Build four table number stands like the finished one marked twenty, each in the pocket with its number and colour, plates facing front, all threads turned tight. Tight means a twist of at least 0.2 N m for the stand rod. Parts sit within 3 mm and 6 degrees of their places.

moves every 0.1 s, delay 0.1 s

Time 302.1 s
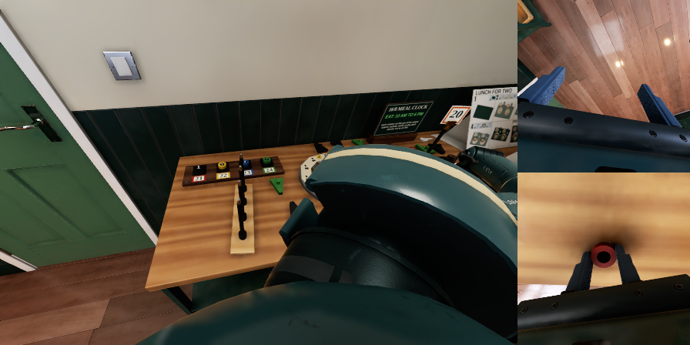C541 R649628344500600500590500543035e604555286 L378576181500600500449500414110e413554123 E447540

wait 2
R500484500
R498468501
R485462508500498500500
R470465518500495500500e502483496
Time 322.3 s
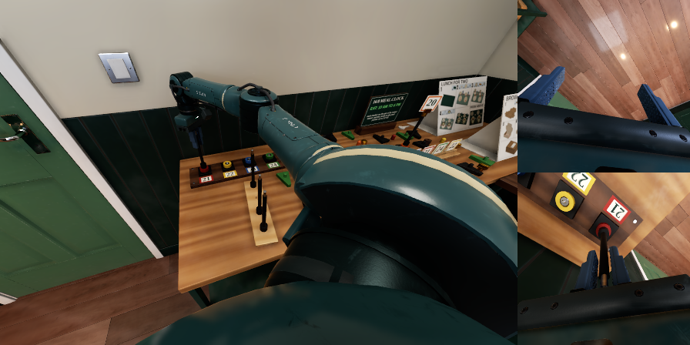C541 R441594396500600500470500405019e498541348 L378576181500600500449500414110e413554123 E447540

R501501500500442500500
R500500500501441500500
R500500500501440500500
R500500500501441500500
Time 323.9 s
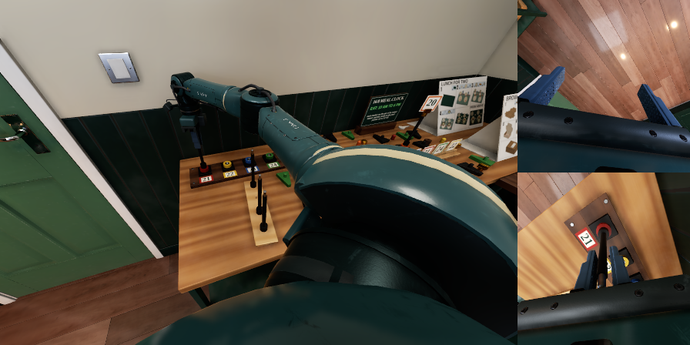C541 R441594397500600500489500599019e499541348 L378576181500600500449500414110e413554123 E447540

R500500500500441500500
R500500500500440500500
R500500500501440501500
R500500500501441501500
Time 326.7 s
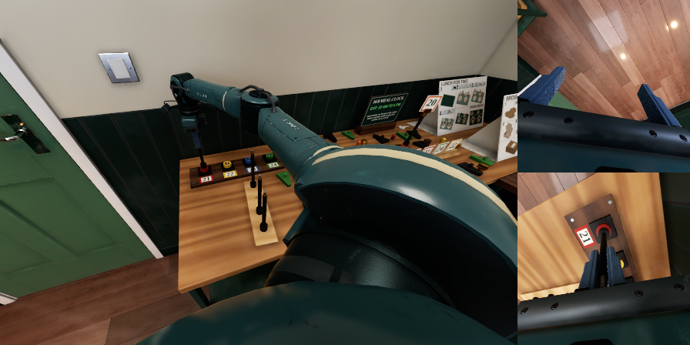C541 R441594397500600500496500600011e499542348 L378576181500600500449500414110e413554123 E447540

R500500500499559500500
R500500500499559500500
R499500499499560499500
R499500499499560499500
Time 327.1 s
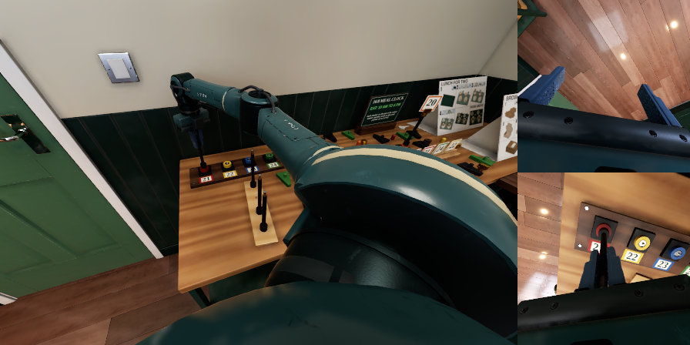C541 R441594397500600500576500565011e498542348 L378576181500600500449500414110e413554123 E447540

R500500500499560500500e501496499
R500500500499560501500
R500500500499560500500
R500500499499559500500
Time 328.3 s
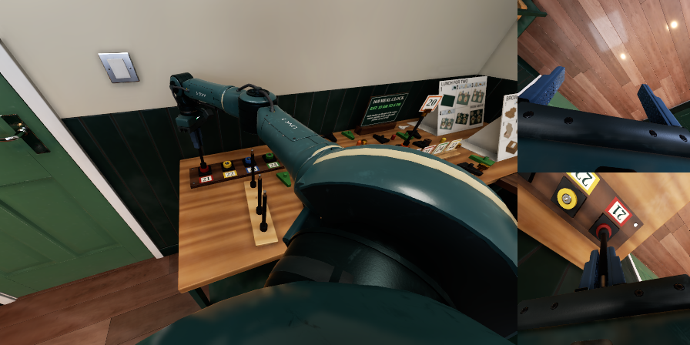C541 R441594397501600500464500407011e498541348 L378576181500600500449500414110e413554123 E447540

hold
hold
R500500500500500501510
R500500500500500501508
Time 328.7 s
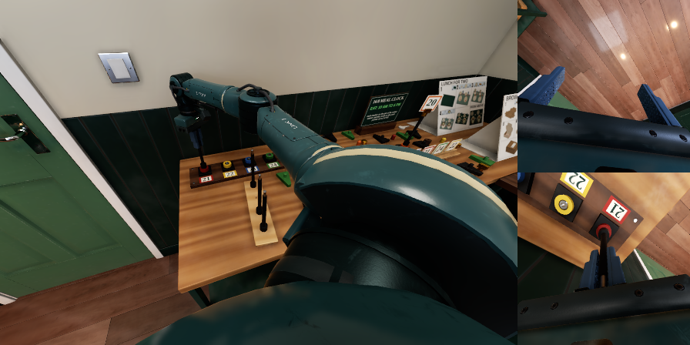C541 R441594396501600500458500409011e498541348 L378576181500600500449500414110e413554123 E447540

hold
hold
hold
hold
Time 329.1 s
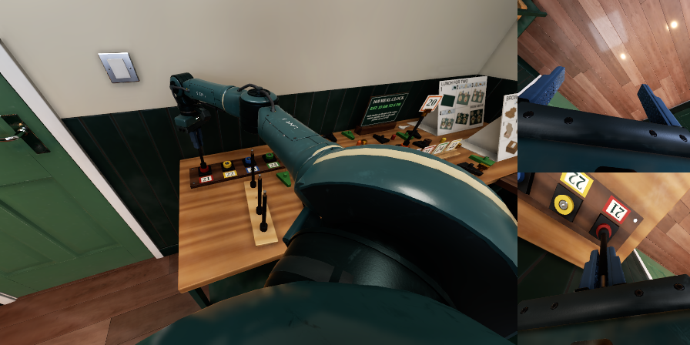C541 R441594396501600500458500409015e498541348 L378576181500600500449500414110e413554123 E447540

hold
R500500500
R500500500500491500500
R500500500500468500500
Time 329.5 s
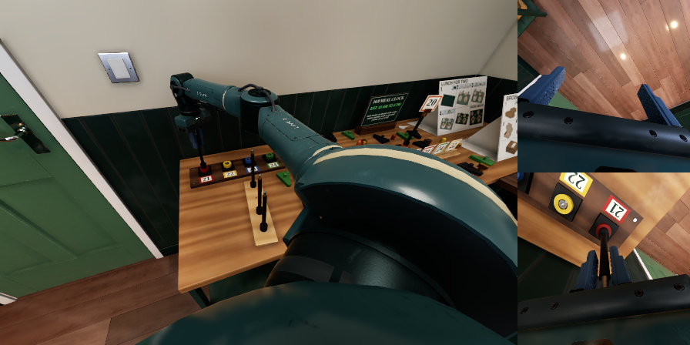C541 R441594396500600500460500408019e499541348 L378576181500600500449500414110e413554123 E447540

R500500500500449500500
R500500500501441500500
R500500500501440500500
R500500500500441500500
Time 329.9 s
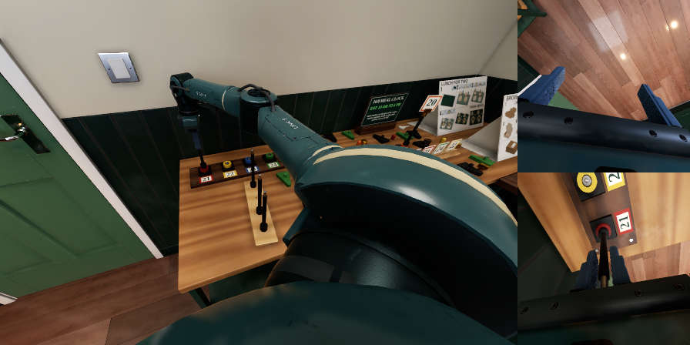C541 R441594396500600500533500406019e498541348 L378576181500600500449500414110e413554123 E447540

R499500500500441501500
R499500500501440501500
R500500500501440501500
R500500500500440500500
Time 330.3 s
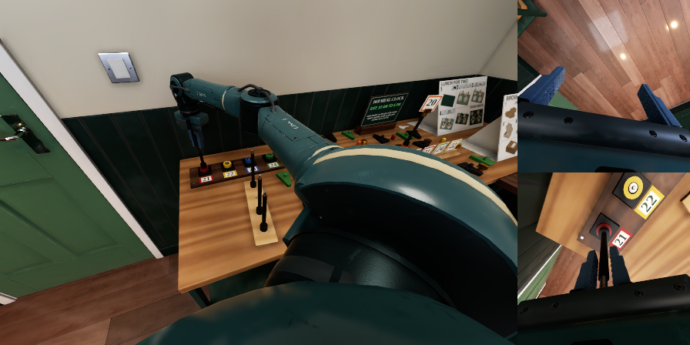C541 R441594396500600500594500467019e498541348 L378576181500600500449500414110e413554123 E447540

R500500500500440500500
R500500500501441500500
R501500501501441501500
R500500500501440501500
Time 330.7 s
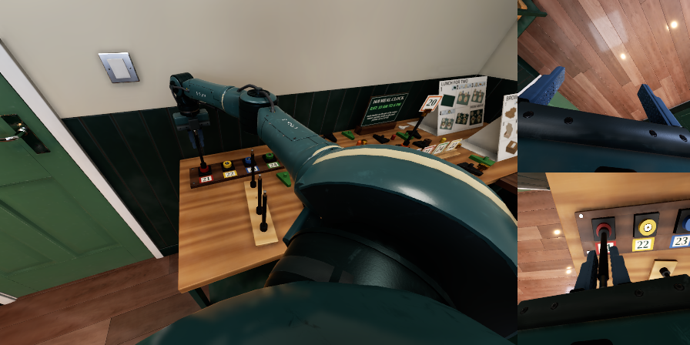C541 R441594396501600500585500553019e498541348 L378576181500600500449500414110e413554123 E447540

R500500500500440500500
R500500500500441500500
R499500500501441501500
R500500500501440501500
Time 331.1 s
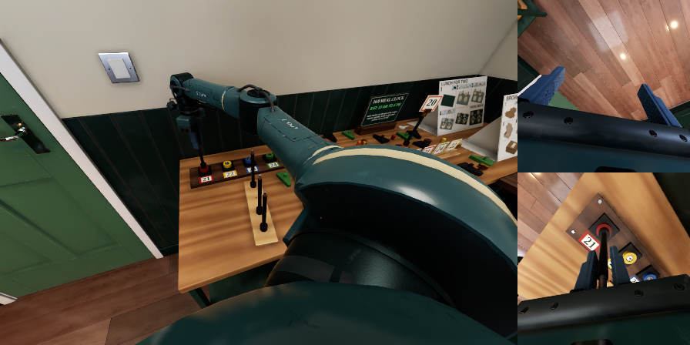C541 R441594396500600500512500599019e498541348 L378576181500600500449500414110e413554123 E447540

R501500500501440500500
R500500500500441500500
R500500500500440500500
R500500500501441500500
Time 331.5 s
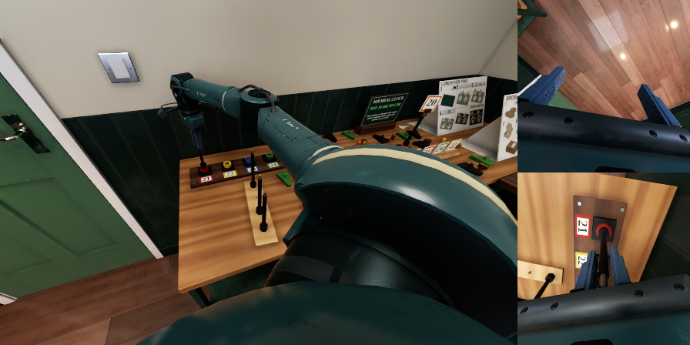C541 R441594397500600500429500571019e498541348 L378576181500600500449500414110e413554123 E447540

R500500500501441500500
R500500500500441500500
R500500500500441500500
R500500500500440501500
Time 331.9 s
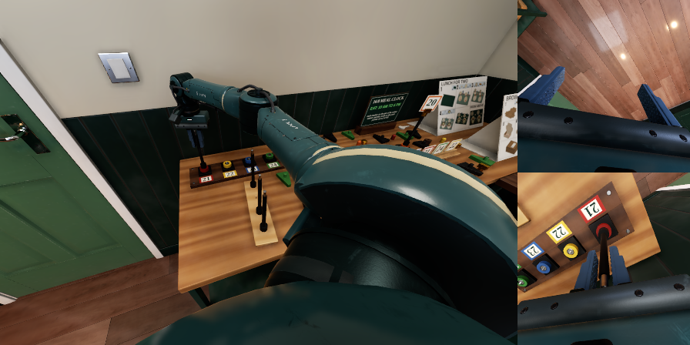C541 R441594396501600500401501489019e498541348 L378576181500600500449500414110e413554123 E447540

R500500500500450501500
R500500500500472500500
hold
hold
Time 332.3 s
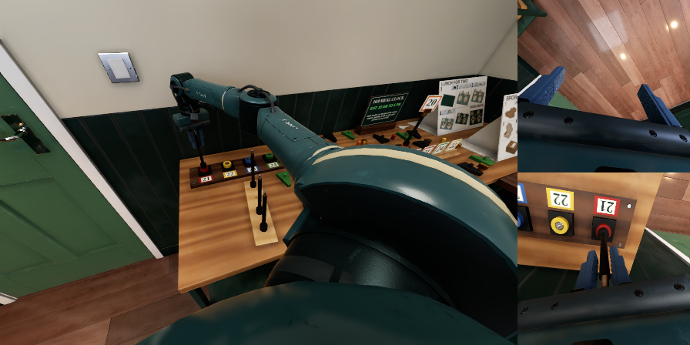C541 R441594396500600499423500436019e498542348 L378576181500600500449500414110e413554123 E447540

hold
R500500500501500500481
hold
hold
hold
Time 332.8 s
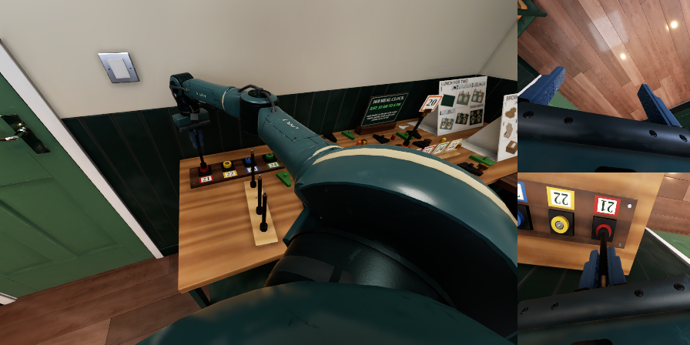C541 R441594396501600500423501436012e498542348 L378576181500600500449500414110e413554123 E447540

R500500500499510500500
R500500500499533500500
R500500500499551500500
R500500500499558500500
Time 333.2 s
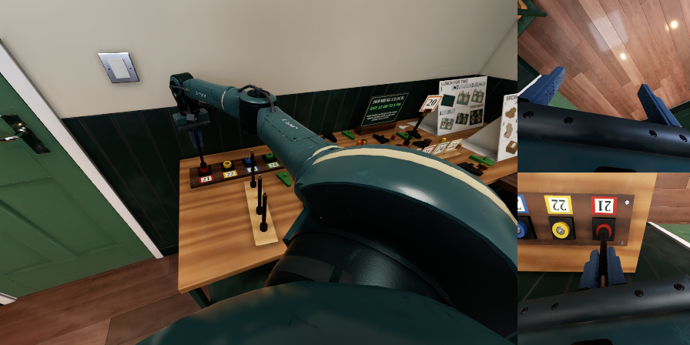C541 R441594396501600500411501455011e498541348 L378576181500600500449500414110e413554123 E447540

R500500500499560500500
R500500500499559500500
R500500500499560500500
R500500499500560500500
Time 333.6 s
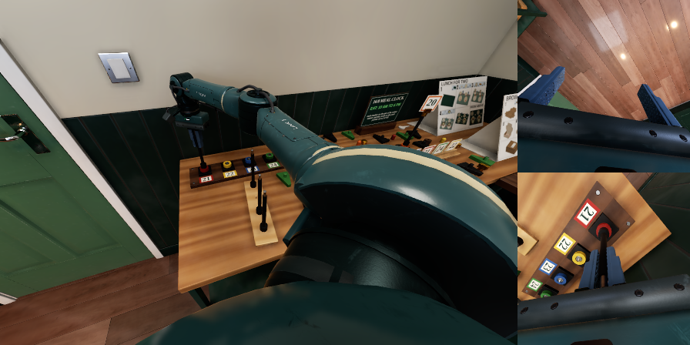C541 R441594397501600500408501540011e498542348 L378576181500600500449500414110e413554123 E447540

R500500499500560500500
R500500500499559500500
R500500500499560500500
R500500500499560500500
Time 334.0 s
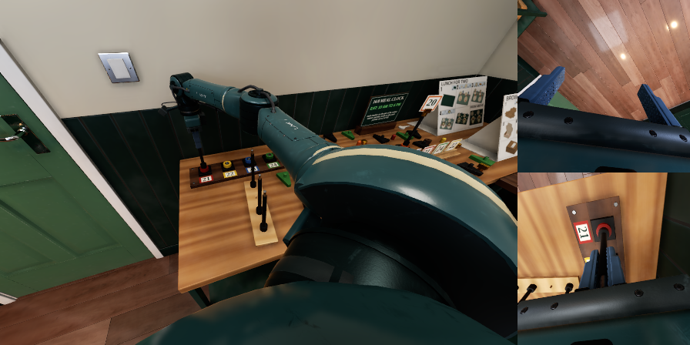C541 R441594397501600500474500597011e498542348 L378576181500600500449500414110e413554123 E447540

R500500500499559500500
R500500500499559500500
R500500499499559500500
R500500500499560500500
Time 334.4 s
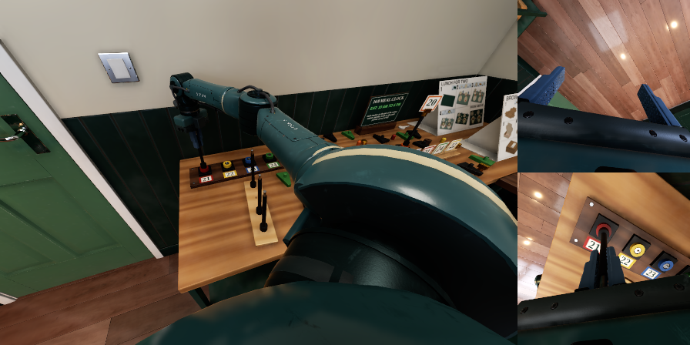C541 R441594397501600500559500581011e498542348 L378576181500600500449500414110e413554123 E447540

R500500500499560500500e499497500
R499500500499560500500
R500500500499560500500
R499500499499559500500
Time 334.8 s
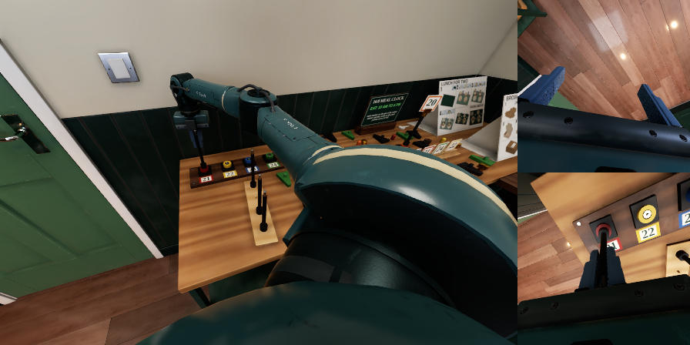C541 R441594397500600500600500503011e498541348 L378576181500600500449500414110e413554123 E447540

R500500500499559500500
R500500500499559500500
R500500500499560500500
R500500500499560500500
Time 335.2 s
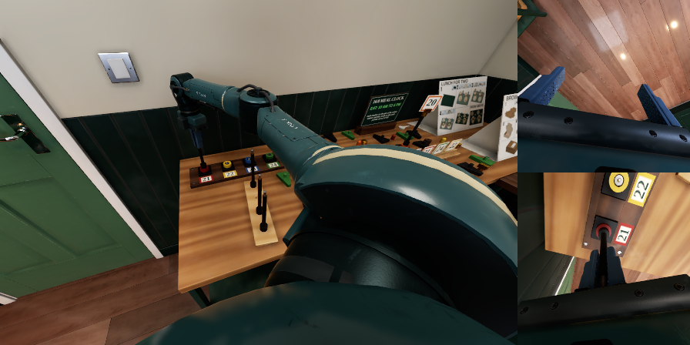C541 R441594397500600500565500424011e498541348 L378576181500600500449500414110e413554123 E447540

R500500500499560500500
R499500500500559500500
R499500500500550500500
R500500500500527500500
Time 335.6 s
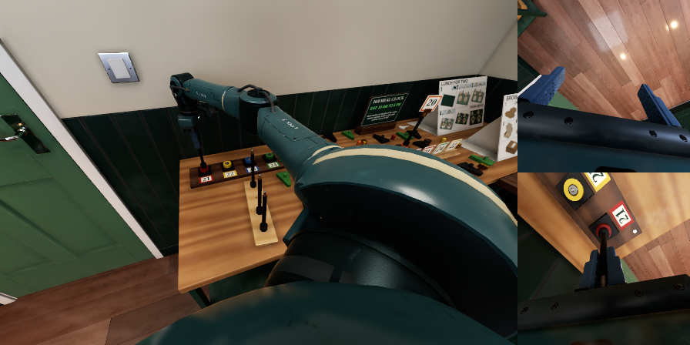C541 R441594397501600500481500402011e498541348 L378576181500600500449500414110e413554123 E447540

R500500500
hold
hold
R500500500499500501510
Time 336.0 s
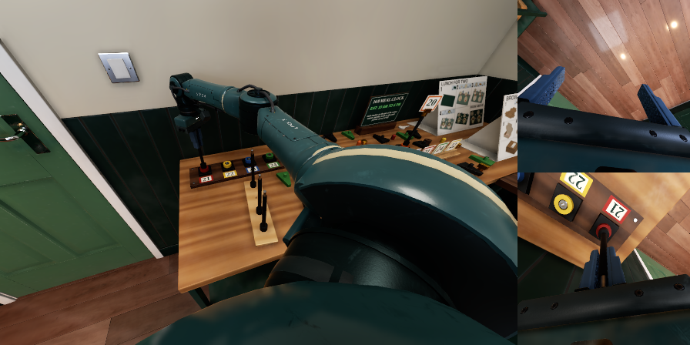C541 R441594396501600500458501409011e498541348 L378576181500600500449500414110e413554123 E447540

R500500500500500501508
R500500500500500500500
hold
R500500500500490500500
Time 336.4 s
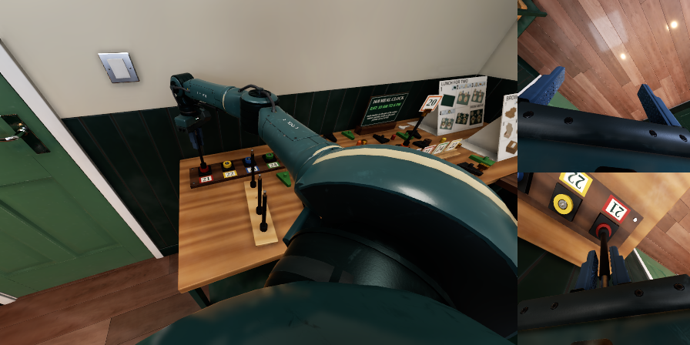C541 R441594397500600500458500409019e498541348 L378576181500600500449500414110e413554123 E447540

R500500500500468501500
R500500500500449501500
R500500500501441500500
R500500500501440500500
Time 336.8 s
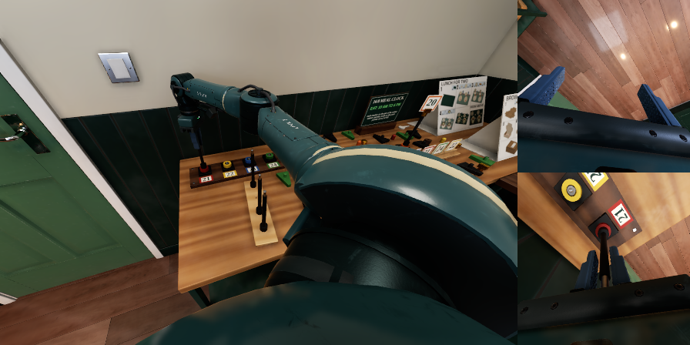C541 R441594397500600499500499400019e498541348 L378576181500600500449500414110e413554123 E447540

R500500500501441500500
R500500500500441501500
R500500500500441501500
R500500500501440500500
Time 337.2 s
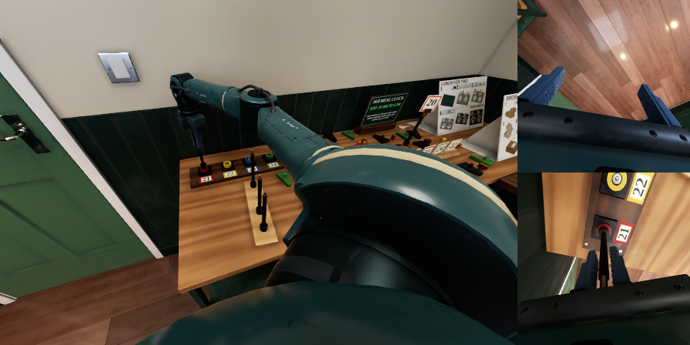C541 R441594396500600499578500437019e498542348 L378576181500600500449500414110e413554123 E447540

R500500500501440500500
R500500500501441501500
R500500500500440501500
R500500500500441500500
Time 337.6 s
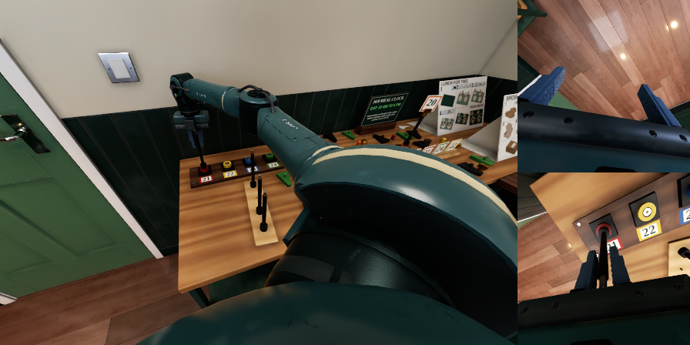C541 R441594396500600500597500522019e498542348 L378576181500600500449500414110e413554123 E447540

R499500500501441500500
R500500501501441501500
R501500501500440501500
R500500500500441501500
